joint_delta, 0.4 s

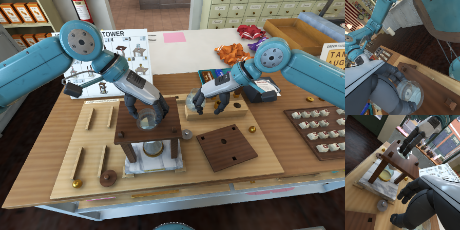R joints 73 52 -62 109 92 -67 -25, 471 -157 942, 0 0 -100, 25 97 0, 35, tips 15 22 124, 24 72 126, 7 72 126. L joints 84 31 -68 104 100 -76 -35, 428 36 987, 2 1 -100, 25 97 2, 44, tips 16 -16 124, 24 -75 125, 6 -75 125. Torso joints 270. Base. Camera 158 -7 1319, 63 -6 -78, -10 -100 0

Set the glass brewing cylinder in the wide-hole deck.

R500500500500500500500501t500500500i500500500m500500500 L501499500500499499501505t500503500i500497500m500497500
